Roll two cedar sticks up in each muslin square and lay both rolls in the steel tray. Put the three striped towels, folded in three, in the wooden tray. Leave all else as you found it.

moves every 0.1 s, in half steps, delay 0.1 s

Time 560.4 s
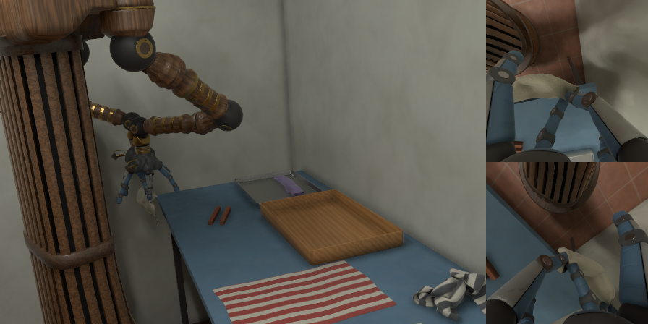C515 R389658732499600500462500593000t500491681i619500676m500510681r382500676e478574679 L378659779507599507425501566000t500508679i615500677m499490681r371500671e277549784

Le483538466
Le479550455
R500498497 Le482552452
Le486552450
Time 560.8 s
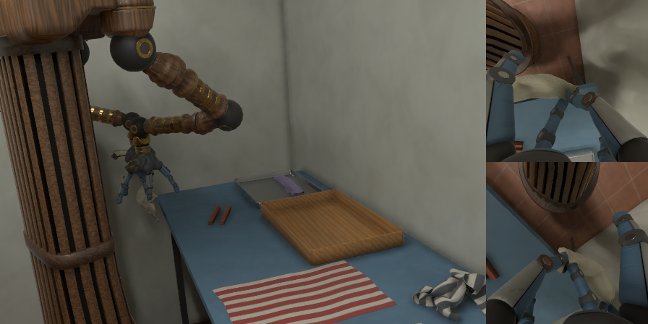C515 R389658732499600500462500593000t500491681i619500676m500510681r382500676e478574679 L378659779507600507425501566000t500508679i615500677m499490681r371500671e273558775

Le490554448
Le493554448
Le497544456
hold
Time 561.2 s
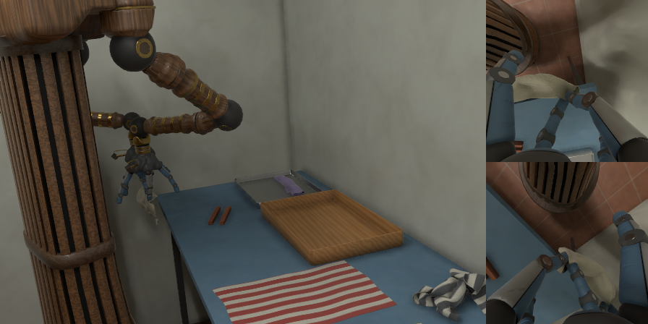C515 R389658732499600500463500593000t500491681i619500676m500510681r382500676e478574679 L378659779507600507425501566000t500508679i615500677m499490681r371500671e271569764

hold
hold
hold
hold
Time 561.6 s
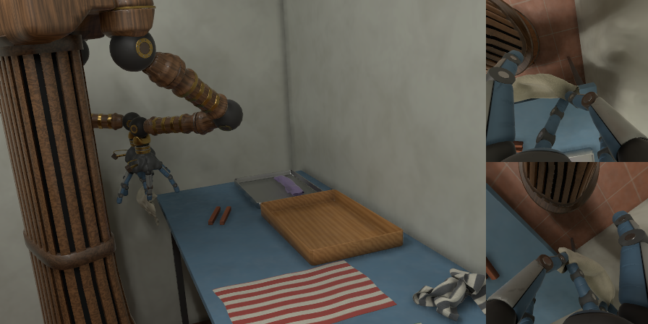C515 R389658732499600500462500593000t500491681i619500676m500510681r382500676e478574679 L378659779507600507425501566000t500508679i615500677m499490681r371500671e271570764

R513512500 L513508500497500503500e523496529
R527524501 L526520503495500506500e545488559
R535526505500500500500 L535524505495500506500e555482569
R538524507 L536520506495500506500e556484565
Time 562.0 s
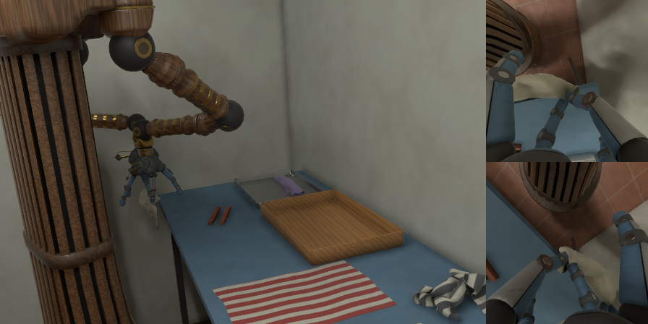C515 R394662733500600500463500593000t500491681i619500676m500510681r382500676e480574677 L382663780503600504425500566000t500508679i615500677m499490681r371500671e279568774

R536520506 L536516506496500505500e551496546
R537514504 L536512506496500502500
R539510506501500498500 L538508507496500502500
R536508506 L536508506
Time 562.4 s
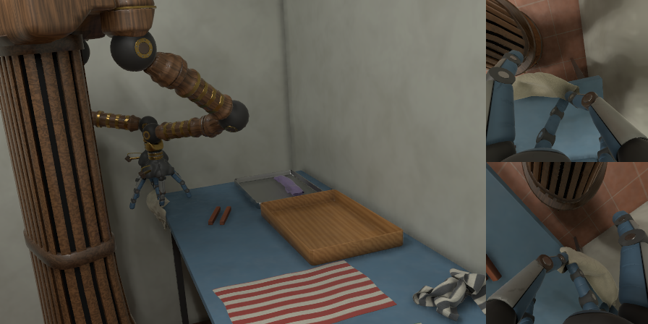C515 R403666735500600500462500593000t500491681i619500676m500510681r382500676e484574673 L391666782500600500425500566000t500508679i615500677m499490681r371500671e290569782

R523504503 L525504504
L507500501500500500500
hold
hold
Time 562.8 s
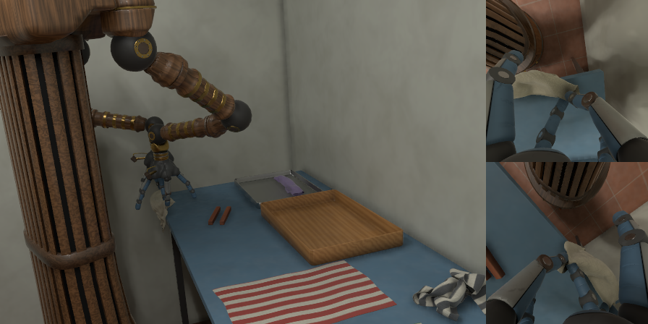C515 R406667736500600500462500593000t500491681i619500676m500510681r382500676e485574672 L394667783500600500425500566000t500508679i615500677m499490681r371500671e293570783

hold
hold
hold
Le500514490
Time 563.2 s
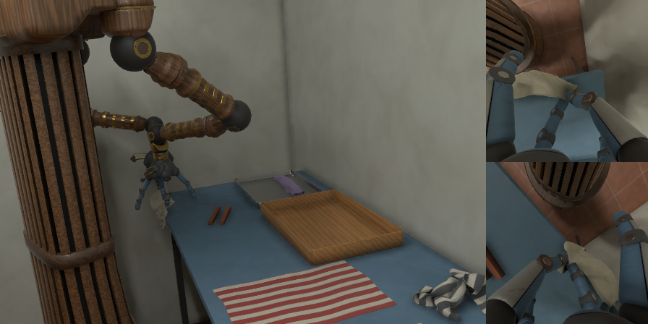C515 R406667736500600500462500593000t500491681i619500676m500510681r382500676e485574672 L394667783500600500425500566000t500508679i615500677m499490681r371500671e293570783

Le495536468
Le493550454
Le496552451
Le500552449
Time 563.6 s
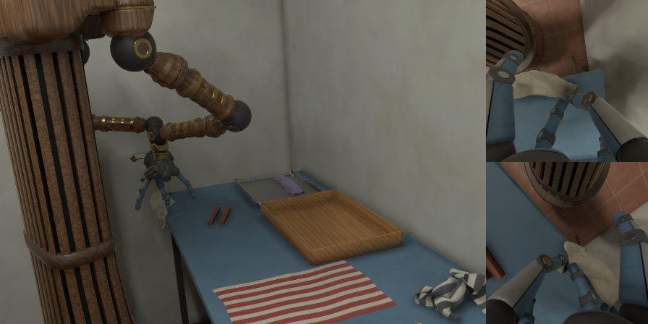C515 R405667735500600500462500593000t500491681i619500676m500510681r382500676e485574672 L394667783500600500425500566000t500508679i615500677m499490681r371500671e291579774

Le504552447
Le508550448
Le510548449
Le513546449
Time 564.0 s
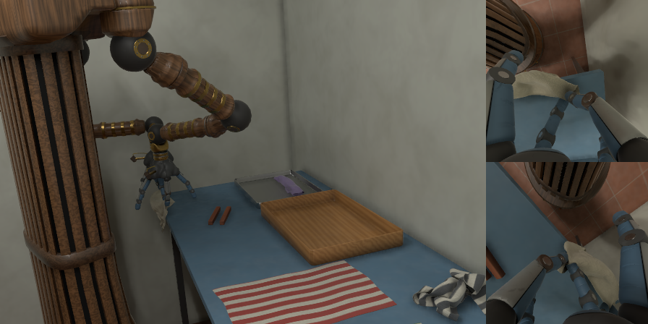C515 R406667736500600500462500593000t500491681i619500676m500510681r382500676e485574672 L394667783500600500425500566000t500508679i615500677m499490681r371500671e292590761

Le517544447
Le520542447
Le520540449
Le522536453
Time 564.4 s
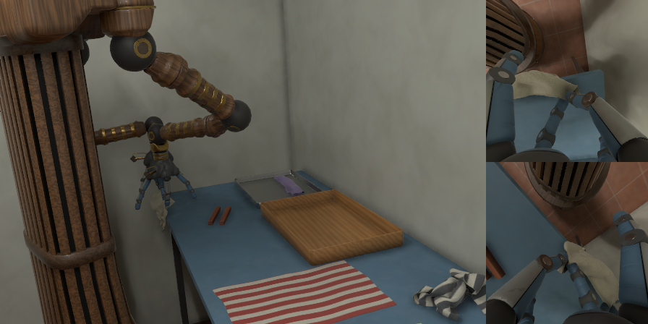C515 R406667735500600500462500593000t500491681i619500676m500510681r382500676e485574672 L394667783500600500425501566000t500508679i615500677m499490681r371500671e295599749

Le518524471
hold
L500498497502500501500
hold
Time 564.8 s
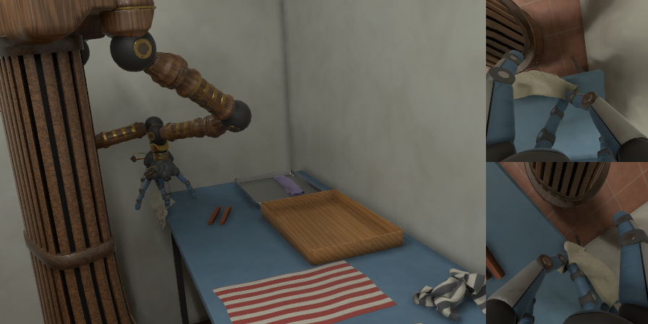C515 R406667736500600500462500593000t500491681i619500676m500510681r382500676e485574672 L394667783500600500425500566000t500508679i615500677m499490681r371500671e297602745

hold
R517500501 L514500501e511494524
R532500505 L531500507e519486546
R538500507 L538500507e523482554
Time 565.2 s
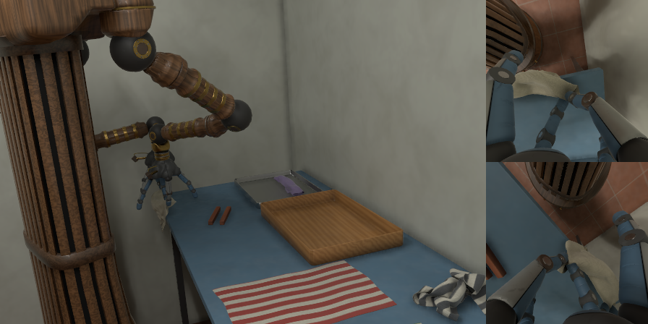C515 R409667736500600500462500593000t500491681i619500676m500510681r382500676e487573671 L397667784500600500425500566000t500508679i615500677m499490681r371500671e299601750

R535500508 L538500507e523480554
R533500506 L533500506e523478554
R533500506 L532498508e523478552
R533500506 L535498508e530488537
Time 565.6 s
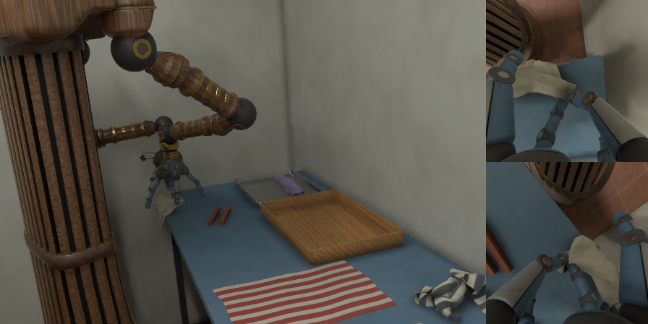C515 R417668739500600500462500593000t500491681i619500676m500510681r382500676e490572669 L405668786499600500425499566000t500508679i615500677m499490681r371500671e304596762

R536500506 L535498508
R536500506 L535500505
R536500506 L535500505
R536500506e512488497 L535500508
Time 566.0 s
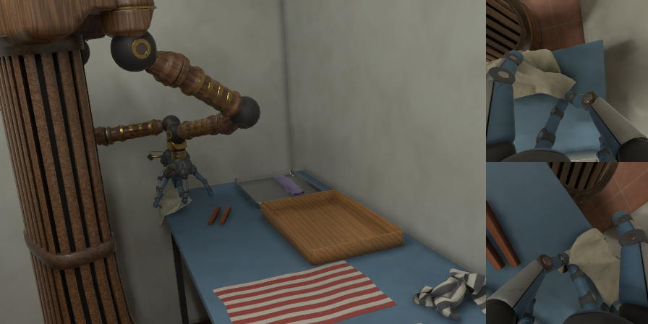C515 R425668741500600500462500593000t500491681i619500676m500510681r382500676e493570667 L413668788499600500425500566000t500508679i615500677m499490681r371500671e312597766

R533500506 L533498506
R517498504 L519498502
R506498499
hold
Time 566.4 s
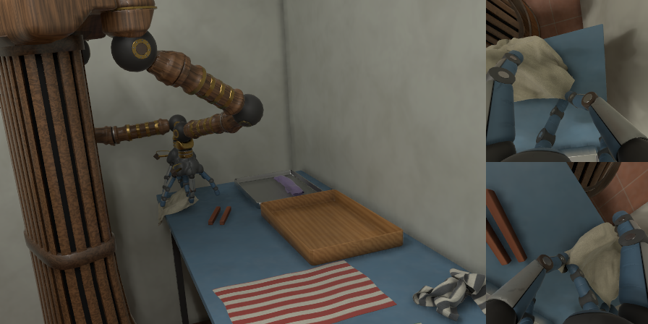C515 R430668742500600500462500593000t500491681i619500676m500510681r382500676e495569666 L418668789499600500425500566000t500508679i615500677m499490681r371500671e316597768

hold
hold
L501498498
hold
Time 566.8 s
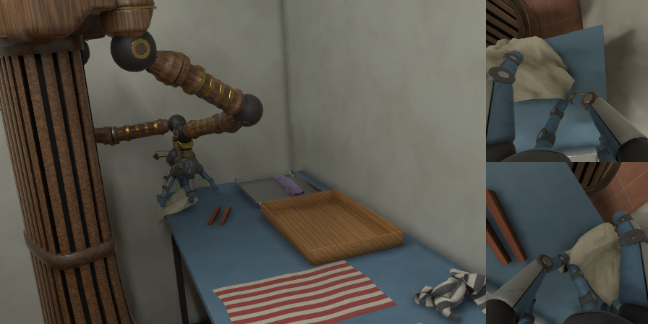C515 R430668742500600500462500593000t500491681i619500676m500510681r382500676e495569666 L418668789500600500425500566000t500508679i615500677m499490681r371500671e316597767

hold
hold
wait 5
R501498498 L501498498
R514498501 L514498501
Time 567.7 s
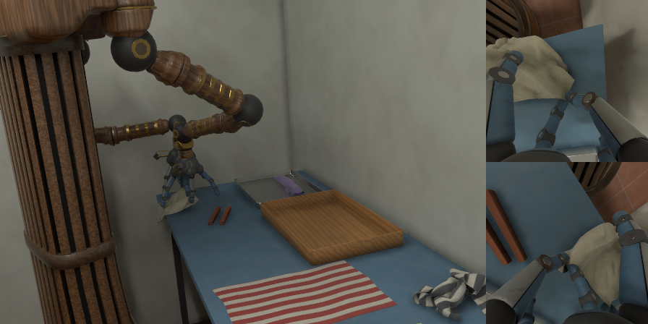C515 R430668742500600500462500593000t500491681i619500676m500510681r382500676e495569666 L418668789500600500425500566000t500508679i615500677m499490681r371500671e316597768

R529500505 L529500505
R538500507 L538500507
R538500507 L538498507
R538498507 L536498506
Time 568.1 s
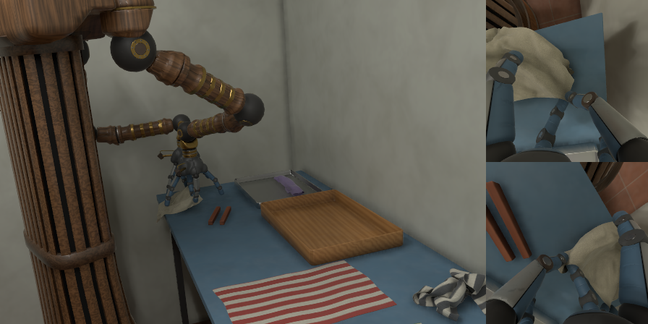C515 R437668744500600500462500593000t500491681i619500676m500510681r382500676e497568664 L425668791499600500425500566000t500508679i615500677m499490681r371500671e324597770

R536498506e510488498 L536498506
R535500508 L535498508
R535500508 L535498508
R536500506 L536500506
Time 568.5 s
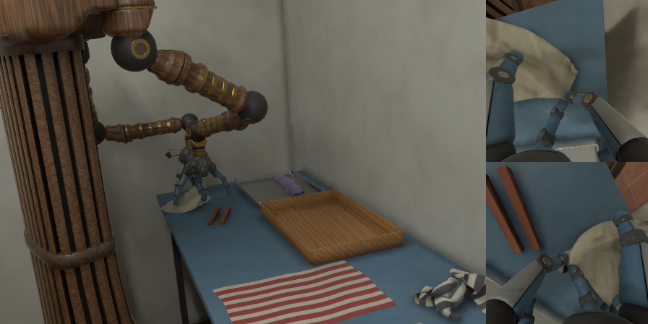C515 R446669746500600500462500593000t500491681i619500676m500510681r382500676e499566663 L434668794499600500425500566000t500508679i615500677m499490681r371500671e332596773

R536498506 L538498507
R536498506 L537498509
R536498506 L535498508
R537500509e506490502 L535498508
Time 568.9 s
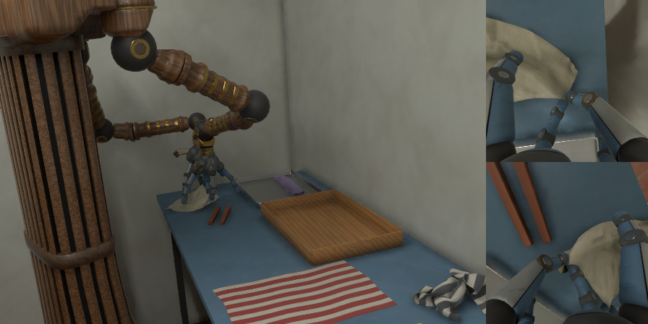C515 R453669748500600500462500593000t500491681i619500676m500510681r382500676e501565661 L441669796499600500425500566000t500508679i615500677m499490681r371500671e340594776

R535500508 L533498506
R520498503 L520498503
hold
hold
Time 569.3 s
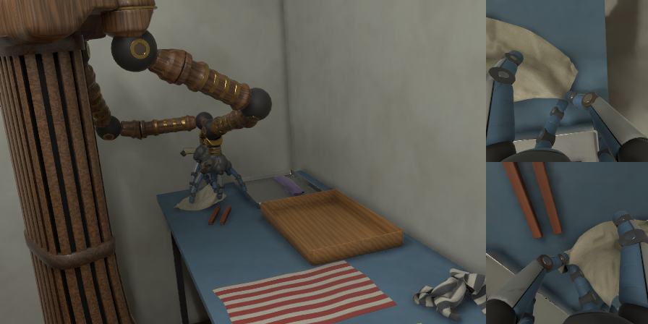C515 R459669750500600500462500593000t500491681i619500676m500510681r382500676e502563661 L447669797499600500425499566000t500508679i615500677m499490681r371500671e345593777

hold
hold
hold
hold
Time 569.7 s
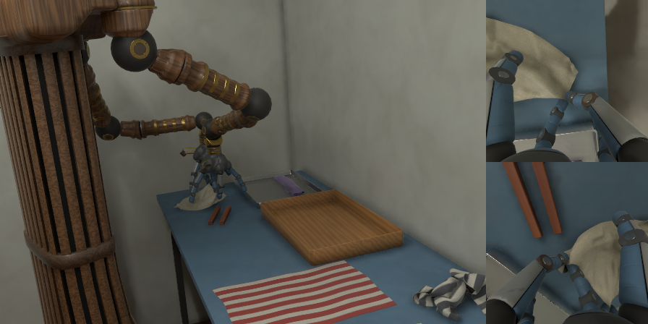C515 R459669749500600500462500593000t500491681i619500676m500510681r382500676e502563661 L447669797500600500425500566000t500508679i615500677m499490681r371500671e344593777

hold
hold
R505492497 L504492498501500498500
R513484500 L511484499503500497500
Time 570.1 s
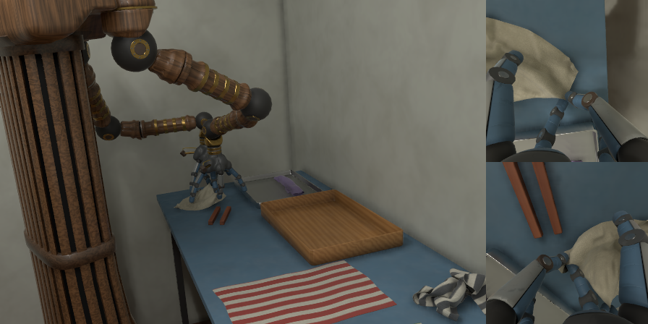C515 R459668749500600500462500593000t500491681i619500676m500510681r382500676e502563661 L447668797500600501425500566000t500508679i615500677m499490681r371500671e344593777

R522474502 L520474501504500498500
R524470502 L526468500505500497500
R527468501 L527468501507500495500
R529466503 L526468503507500495500
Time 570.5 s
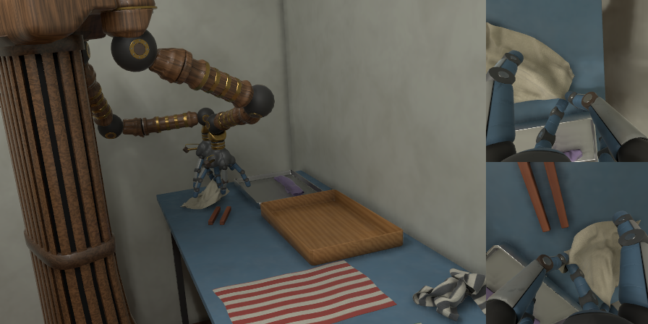C515 R465662750500600500462500593000t500491681i619500676m500510681r382500676e505560659 L453662798503600504425499566000t500508679i615500677m499490681r371500671e347592779

R526466503 L526466503504500495500
R524466502e512476502 L524464502504500495500
R524464502 L523464500507500495500
R523464503 L523464500507500495500
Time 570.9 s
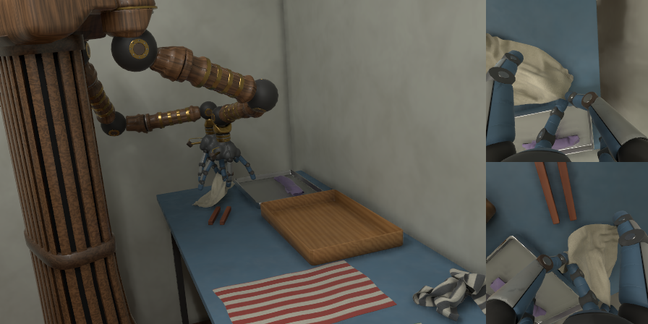C515 R471654752500600500462500593000t500491681i619500676m500510681r382500676e508555658 L459654799507599509425500566000t500508679i615500677m499490681r371500671e350589781

R520464501 L521462499507500495500
R521462499 L520460498507500495500
R521462499 L518462499505500494500
R518460499 L517462498505500494500e512484514
